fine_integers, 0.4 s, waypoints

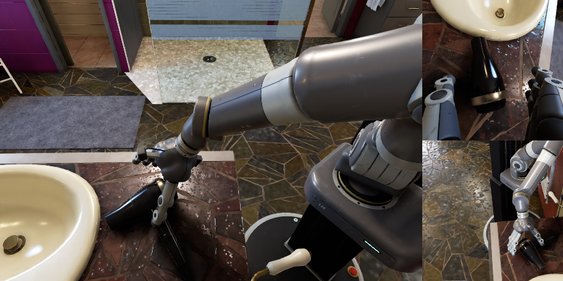R 458 -372 77, 48 -29 -83, -37 -92 10, 152, tips 0 -94 175, 30 90 178, 0 90 178, -30 90 178. Camera 574 10 652, -44 -53 -72, -78 63 2
45823,-37165,7720,27763,-4984,8050,15230,0,-9390,17531,3034,9023,17819,0,9023,17819,-3034,9023,17819

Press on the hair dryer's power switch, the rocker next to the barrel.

45561,-36981,12055,27683,-4764,7991,15230,0,-9233,17606,3034,9011,17824,0,9011,17824,-3034,9011,17824
